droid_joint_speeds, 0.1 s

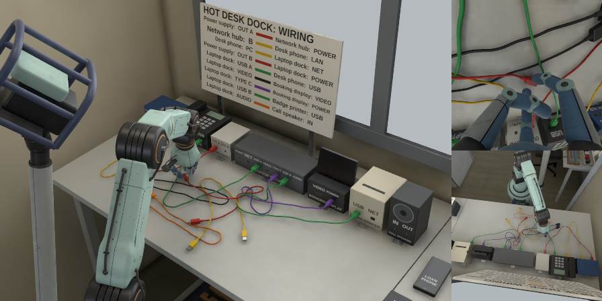R joints -27 17 90 2 50 -37, 499 269 25, 11 20 -97, 46 86 23, 29, tips 0 29 102, 17 9 146, -17 10 146. Torso joints 41. Base. Camera -497 -860 1179, 59 56 -58, 65 -76 -7

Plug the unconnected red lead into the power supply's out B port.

[0.00, 0.02, 0.07, 0.00, -0.09, 0.00, 0.80, 0.000, 0.000, 0.000, 0.000, 0.000, 0.000, 0.000, 0.000, 0.000, 0.000, 0.000, 0.000, 0.00]
